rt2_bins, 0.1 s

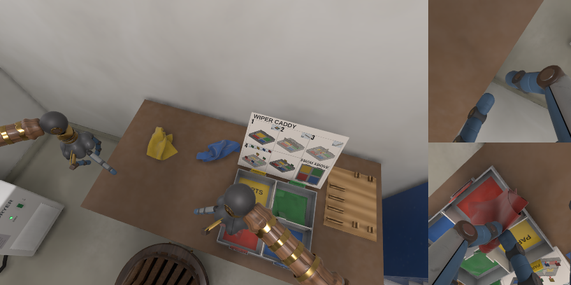R 420 -275 231, 0 0 -100, 99 12 0, 0, tips 0 -7 178, 129 0 171, 1 9 178, -116 0 177. L 498 401 147, -1 0 -100, -97 25 1, 30, tips 0 25 179, 146 0 157, 0 -25 179, -144 0 159. Base. Camera 257 -259 1090, 45 15 -88, 31 -95 0

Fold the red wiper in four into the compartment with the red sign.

0 126 121 128 128 129 120 255 128 128 128 128 128 128 128 128 128 128 128 128 128 128 128 128 128 128 216 128 128 128 128 128 128 128 128 128 128 128 128 128 128 128
